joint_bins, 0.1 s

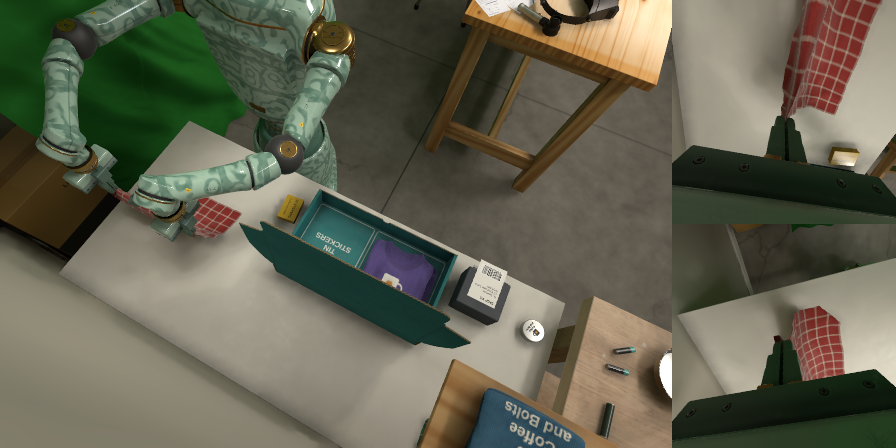R joints 106 19 -99 61 130 -104 -15, 626 -151 941, 0 0 -100, -100 1 0, 2. L joints 90 10 -65 55 114 -128 -4, 629 109 941, -1 0 -100, -100 0 1, 2. Torso joints 265. Base. Camera 792 599 1864, -36 -17 -92, -46 89 2

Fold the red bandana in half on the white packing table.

131 130 128 133 130 126 132 0 130 130 127 132 133 125 133 0 128 128 128 128
